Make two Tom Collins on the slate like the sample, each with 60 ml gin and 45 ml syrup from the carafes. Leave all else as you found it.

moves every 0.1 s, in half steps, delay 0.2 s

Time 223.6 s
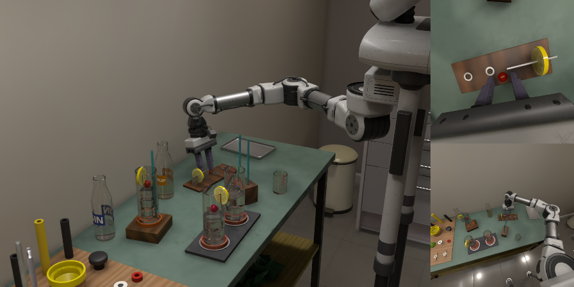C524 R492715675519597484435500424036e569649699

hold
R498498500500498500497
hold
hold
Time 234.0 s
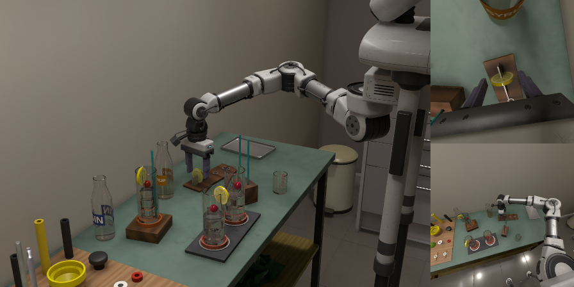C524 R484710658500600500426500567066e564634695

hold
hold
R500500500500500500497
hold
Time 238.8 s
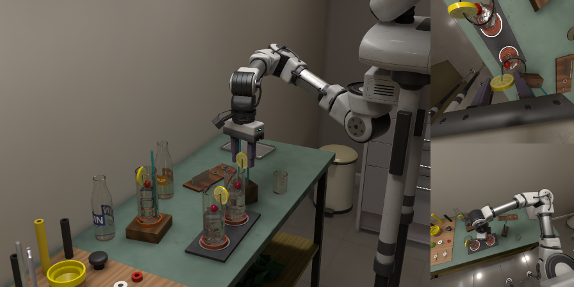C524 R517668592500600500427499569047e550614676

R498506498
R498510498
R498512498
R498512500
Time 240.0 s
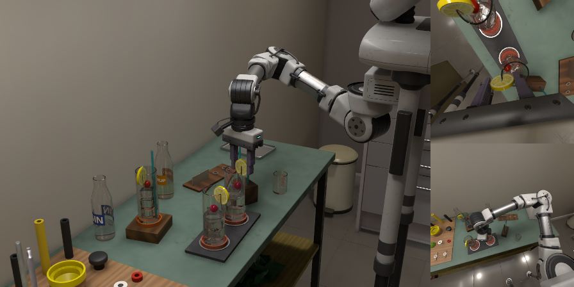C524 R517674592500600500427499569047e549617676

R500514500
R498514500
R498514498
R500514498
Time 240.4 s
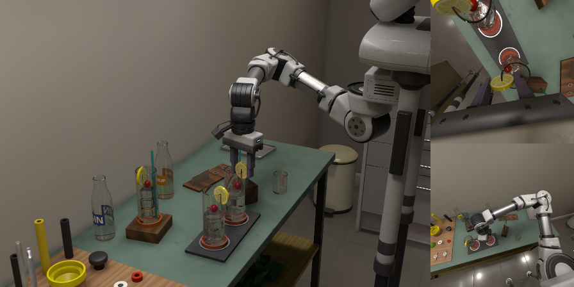C524 R517676592500600500427500569047e548618676

R500512500
R500512500
R500512500
hold
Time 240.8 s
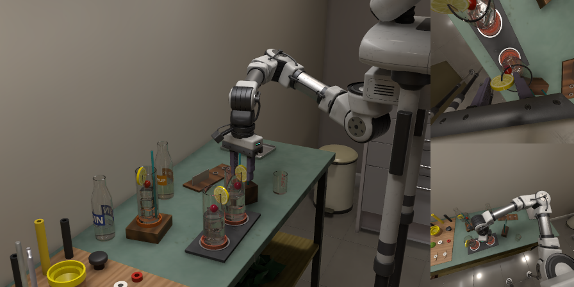C524 R517679592500600500427499569047e548619676

R500500500
hold
hold
hold
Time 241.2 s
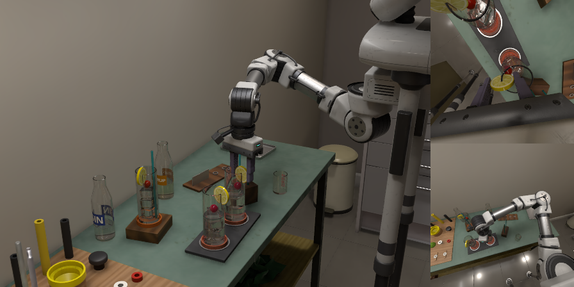C524 R517679592500600500427500569046e548619676

hold
hold
R500500500500500500512
hold
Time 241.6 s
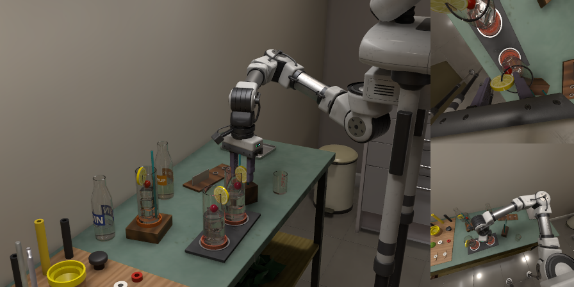C524 R517679592500600500427500569047e548619676

hold
hold
hold
hold
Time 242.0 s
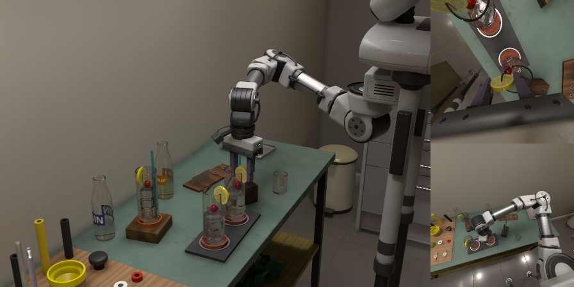C524 R517679592500600500427499569053e548619676

hold
hold
R500486500
R500468500
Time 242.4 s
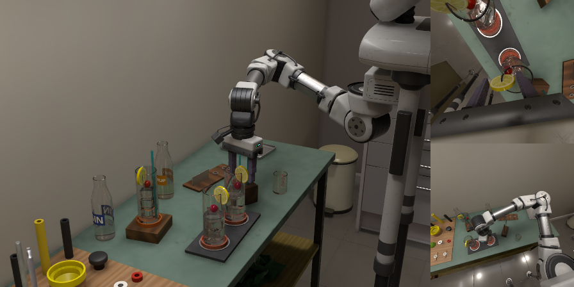C524 R517679592500600500427500569059e548619676

R500446500
R500430504500500500470
R502424514
R507430532
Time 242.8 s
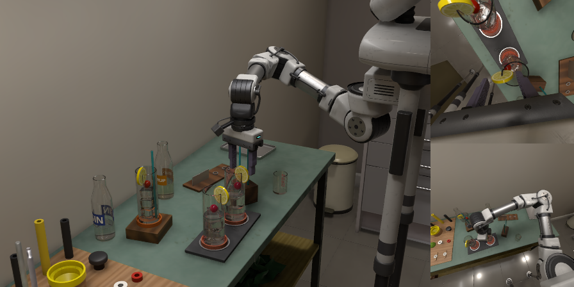C524 R517671592500600500427500569059e549616676

R513450564
R518470590
R520482606
R520484608
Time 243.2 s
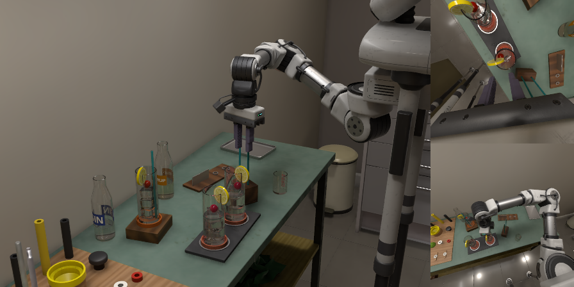C524 R519658604500600500427500569029e559613684

R520484602
R518486592
R513490568500500498500
R507494544
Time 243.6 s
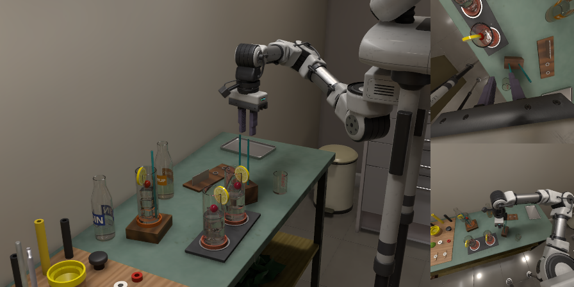C524 R523655623500600500428500569029e571616693

R504496520500500500500
hold
hold
hold
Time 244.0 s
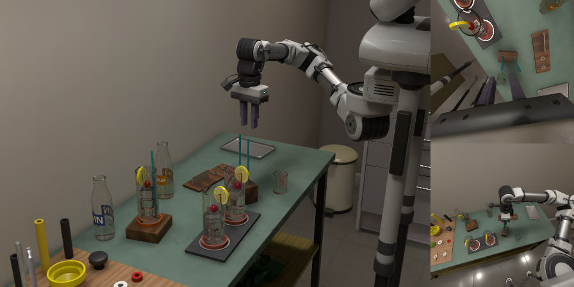C524 R525654631500600499428500569029e580619698

R498516500
R498532498
R498550496
R496560496
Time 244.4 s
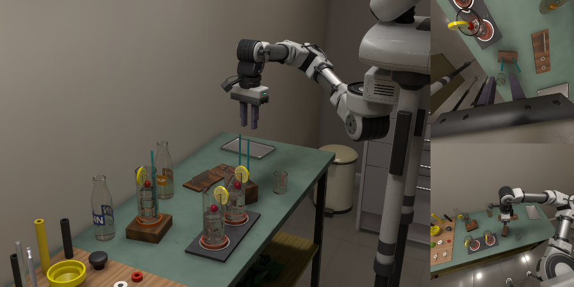C524 R524657631500600500428500569029e579620699

R498560498
R498550500
R500536502e498526506
R500526500e498520504
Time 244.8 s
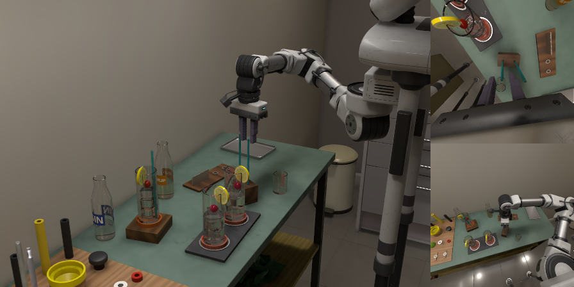C524 R524669630500600500427500569029e579625700

R500516500
hold
hold
R500498500500500500479
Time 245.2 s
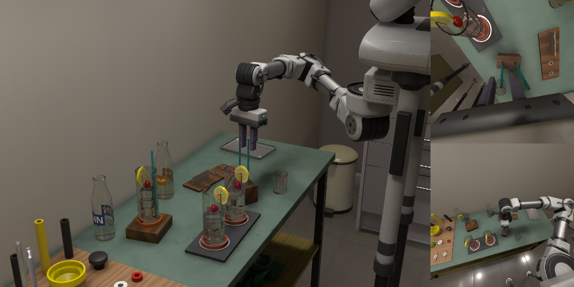C524 R524672630500600500428500569029e578628700

hold
R500500500
hold
hold
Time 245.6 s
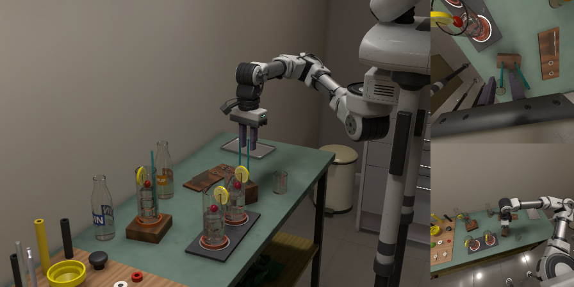C524 R524672630500600500428500569029e578628700

hold
hold
hold
hold
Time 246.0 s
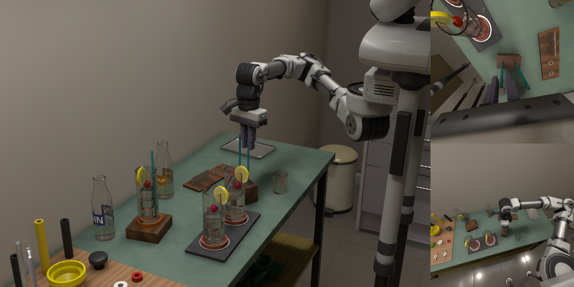C524 R524672630500600500428500569006e578628700

hold
R500488500
R500474500
R500462500
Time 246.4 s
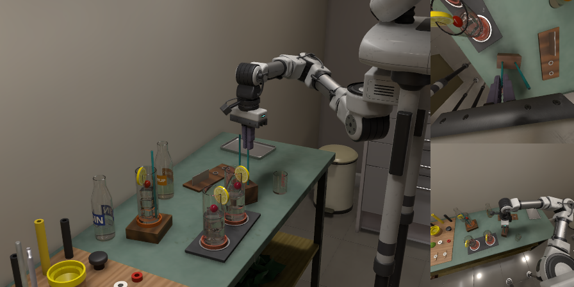C524 R524672630500600500428500569006e578627700

R500456500
R500454500
R500454500
R500454500
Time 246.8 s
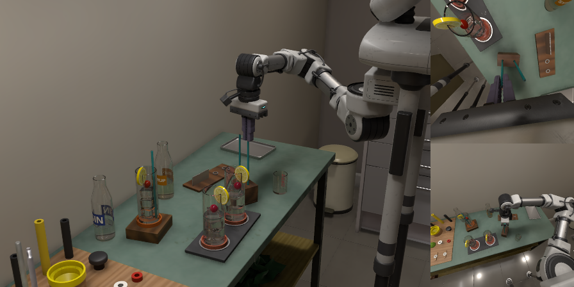C524 R524663630500600500428500569006e579623699

R498452498
R496444490
R490432478
R485420462
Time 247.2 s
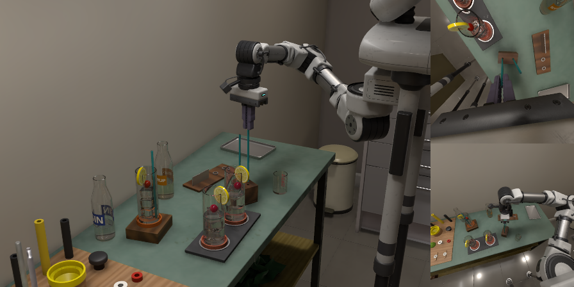C524 R524653629500600499428500569006e578618697

R479412450
R477406444
R475406443
R475410439
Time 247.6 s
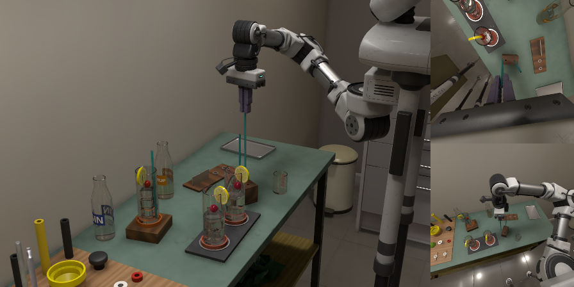C524 R520635620500600500428500569006e571607688

R471418433
R466436421500498500500
R460458409e438474419
R458482401e428492416
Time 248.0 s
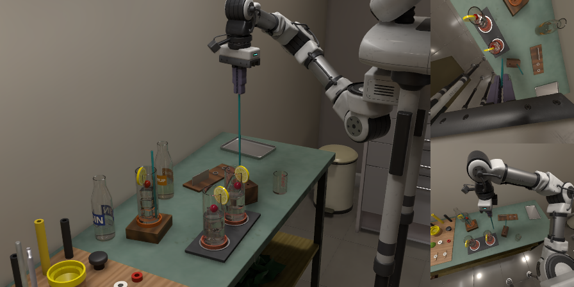C524 R514618607500600500428500569006e562595673

R456500397e430502415
R456510397e438506415
R456514399e442510413
R458518405e438526415
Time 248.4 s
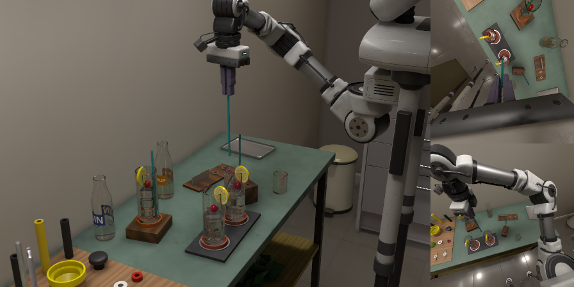C524 R505616586501600500427500569006e548595655

R462522413e448530421
R471518435
R483512458
R492504482
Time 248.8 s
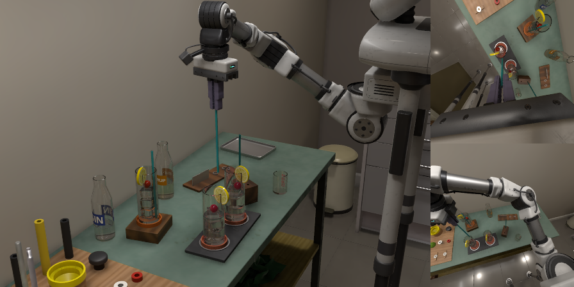C524 R497620568501600500427500569006e538599639

hold
R498500500
R500500500
R500502500
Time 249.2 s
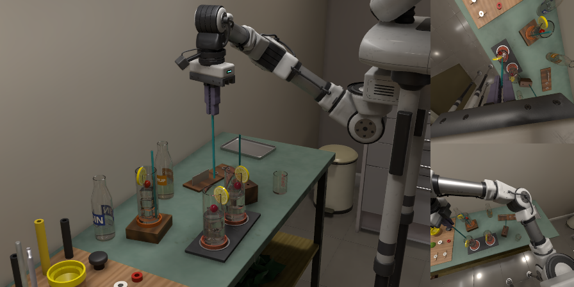C524 R496621566500600500427500569006e537599637

R500512506
R500524512
R500538518
R500544518
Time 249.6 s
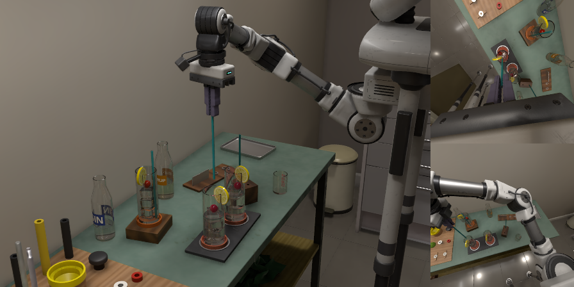C524 R496623567500600500427500569006e537600639

R500548520
R502546518498500502500
R502546516
R502546510
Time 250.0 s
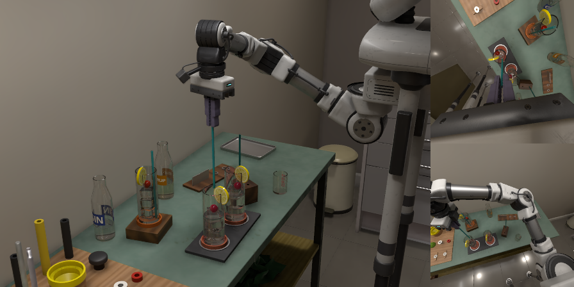C524 R496632571499600499427500569006e537604646

R500546504
R500544502
R500544500
R500544500
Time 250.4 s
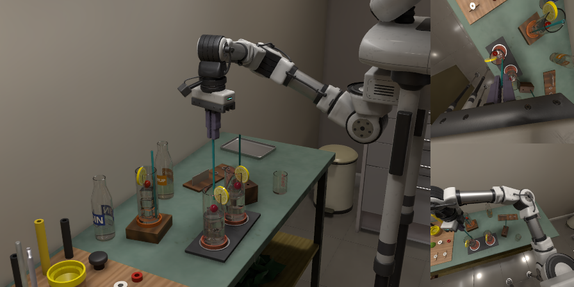C524 R496642572499600499427500569006e536608650

R500544500
R500544500
R500544500
R500546500
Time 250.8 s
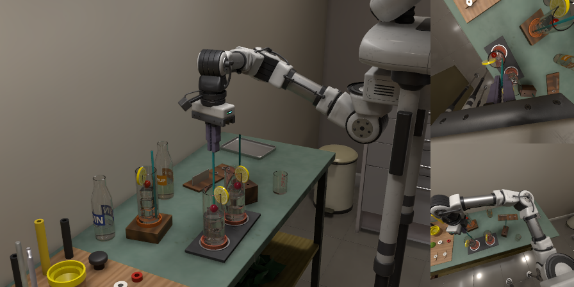C524 R496651572499600499427500568006e535612652

R500546500
R498544500
R500538500
R500532500500500500510
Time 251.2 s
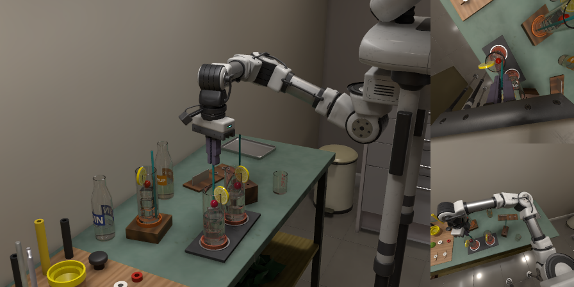C524 R496660572499600499427500568006e534616653

R500518500
hold
hold
R500500500
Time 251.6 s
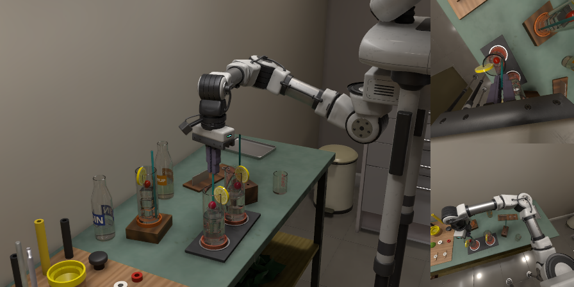C524 R496664572499600499427500568010e533618654

hold
hold
hold
hold
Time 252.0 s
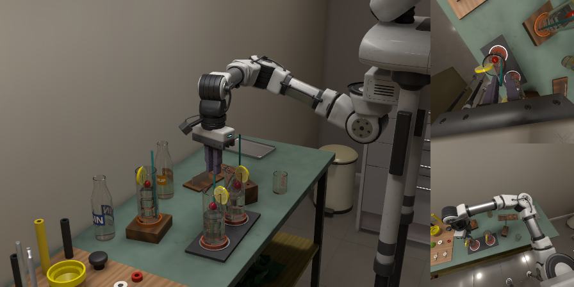C524 R496665572499600499427500568016e533618654

R500486500
R500468500
R502446504
R504436514500500500512
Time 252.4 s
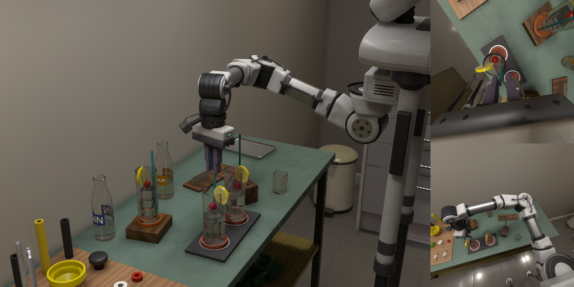C524 R496662572499600499427500568016e534617654

R513448544
R522472576e533498561
R530492601
R534502607
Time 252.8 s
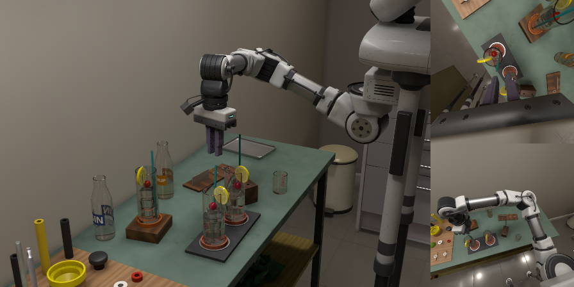C524 R499652580499600499427500568016e538613660

R536506609502500498500
R534508609
R534508609
R534506609
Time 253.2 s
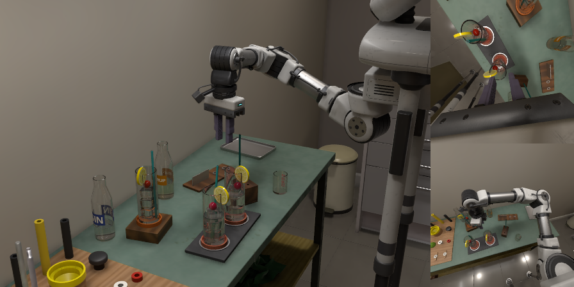C524 R505652600499600499427500568028e547615674

R534506609e591498568
R534506607e595494560
R532506603
R528506591e581506542
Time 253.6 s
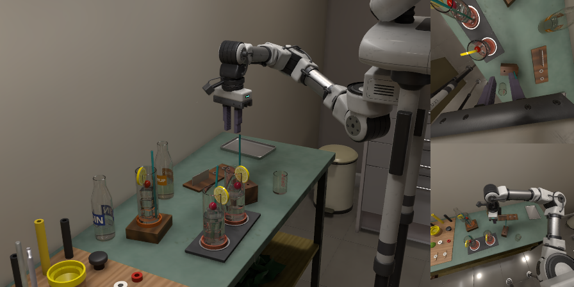C524 R513654625500600499427500568028e568618692

R521504568e569486525
R513502544502502500500e548482513
R508500520
R502502508
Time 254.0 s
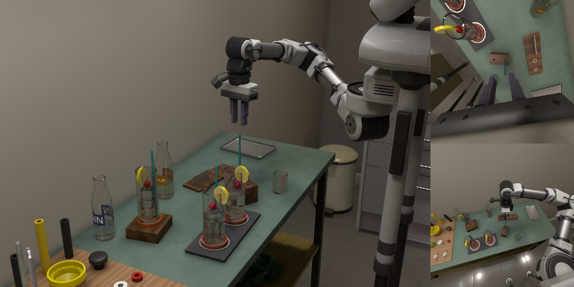C524 R518654639500600499427500569028e582617699

hold
hold
R500512498
R500528500
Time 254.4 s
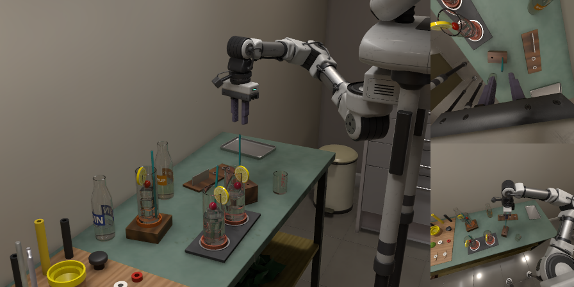C524 R518655640500600500428500569028e583617699

R500548500
R498558500
R500558500
R498548500
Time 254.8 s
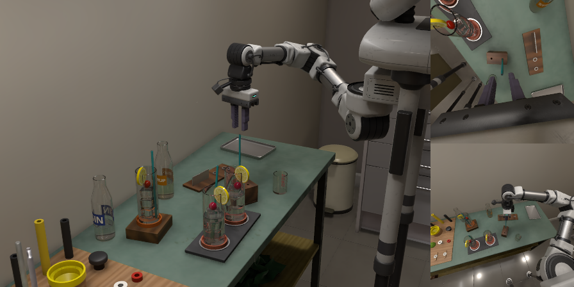C524 R518663640500600500428500569028e583621700

R500536500
R500528500
hold
R500506500
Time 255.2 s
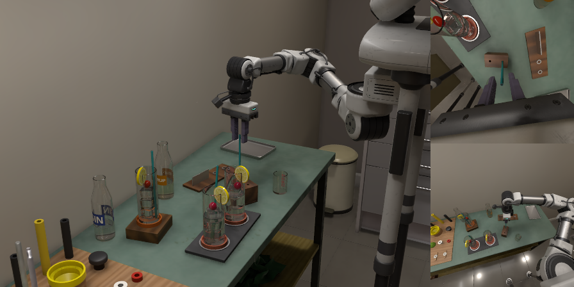C524 R518671640500600500428500569028e583624701

R500500500
R500500500500500500480
hold
hold
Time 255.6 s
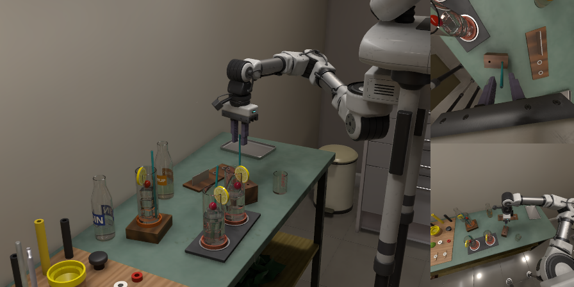C524 R518672640500600500428500569028e583625702

hold
hold
hold
hold
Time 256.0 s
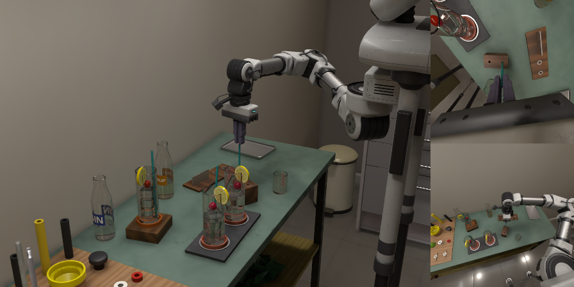C524 R518672640500600500428500569006e583625702

hold
R500488500
R500474500
R500462500
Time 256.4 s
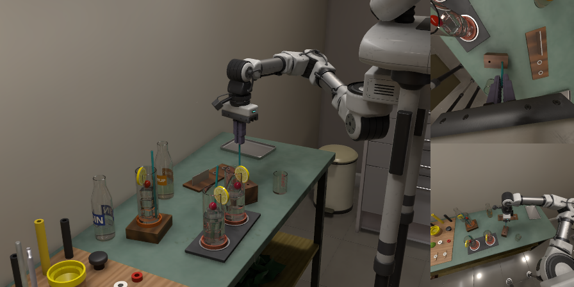C524 R518671640500600500428500569006e583625701

R500458500
R500456500
R500456500
R500454500
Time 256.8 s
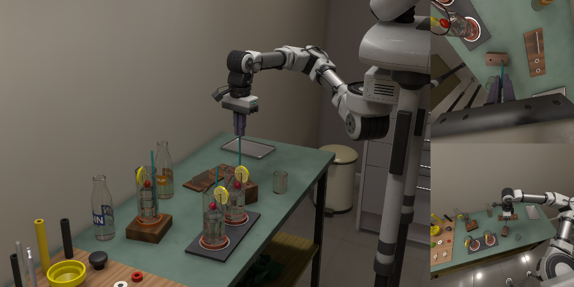C524 R518663640500600500428500569006e583621700

R500452500
R498446492
R498434482
R497418470
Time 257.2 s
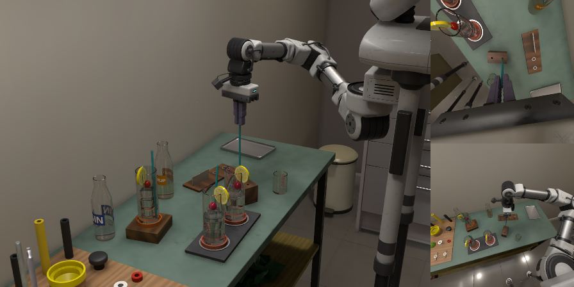C524 R518653640500600500428500569006e583616698

R495406460
R493402454500498500500
R493404452
R493414440
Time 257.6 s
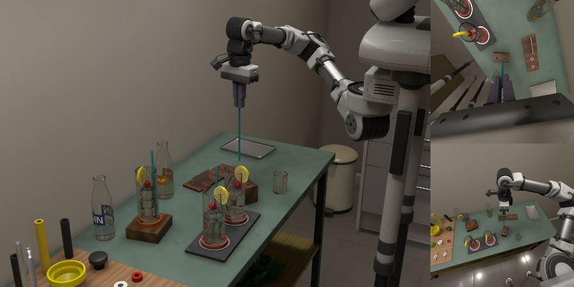C524 R517635633500600500427500569006e578606692

R492432424e455456443
R488462408e433484445
R484486398e427492442
R484498400e431496443
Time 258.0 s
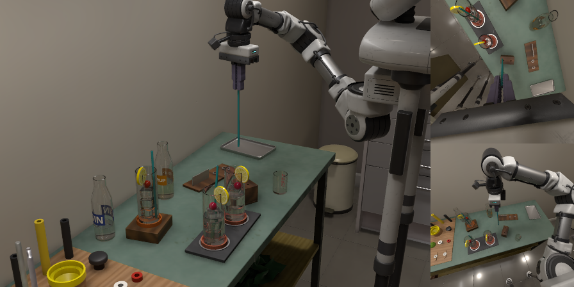C524 R515621618500600500427500569006e569597681

R488500410e435504445
R491500432e449508457
R495502456
R496502480
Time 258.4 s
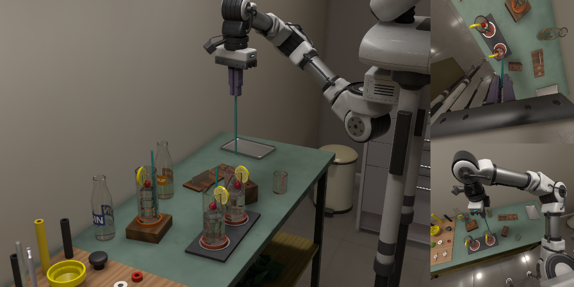C524 R512620599500600500427500569006e556598669

hold
hold
hold
R502510506
